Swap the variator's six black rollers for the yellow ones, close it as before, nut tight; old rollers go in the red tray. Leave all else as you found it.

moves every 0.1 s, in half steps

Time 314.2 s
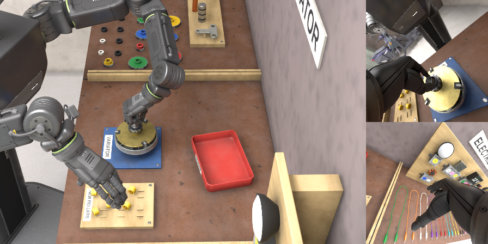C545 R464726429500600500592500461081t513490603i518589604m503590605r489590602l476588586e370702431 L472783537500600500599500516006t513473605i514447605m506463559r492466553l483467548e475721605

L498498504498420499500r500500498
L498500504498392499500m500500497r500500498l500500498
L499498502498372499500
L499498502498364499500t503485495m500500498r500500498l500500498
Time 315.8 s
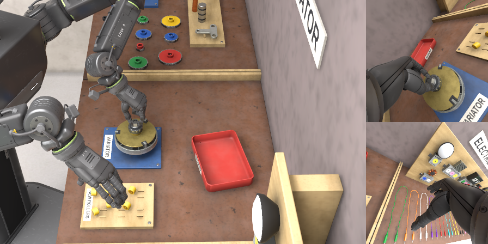C545 R464726429500600500592500461081t513490603i518589604m503590605r489590602l476588586e370702431 L472783537498600499402498519005t512473604i514447605m506463553r492465548l482466544e470707610

L501498503503360495500t504485495m500499499r499499499l500499499e437382314
L503498504503358495500e427408329
L502498505502358496500e428438352
L500498504502358496500e437464373
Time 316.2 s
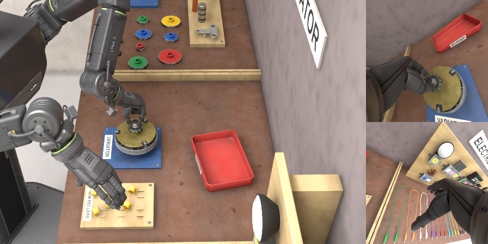C545 R464727428500600500592500461081t513490603i518589604m503590605r489590602l476588586e370702431 L472783537500600500417500444007t513474605i514448605m506462552r491465547l482465543e460690583

L501498503501368498500e452484399
L499498502501388498500e465496422
L499498502500416500500
L499498502500450500500e488504471
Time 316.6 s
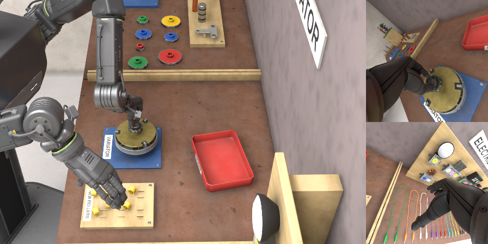C545 R464726429500600500592500461081t513490603i518589604m503590605r489590602l476588586e370702431 L472783537501600500464500407007t513475605i514448605m506462552r491465547l482465543e453688569

hold
Lt505483495i501513496r500499500
hold
hold
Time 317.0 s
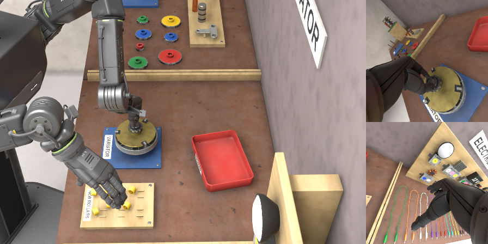C545 R464726429500600500592500461081t513490603i518589604m503590605r489590602l476588586e370702431 L472783537501600500470500405007t514474605i513448605m506462552r491464547l482465543e452688568

Lt503486495i501511496
L501498503500502500500t501494499i501505499
L499496502500510500500t499500500i501500500
L499496502500522500500t499501500i500499500
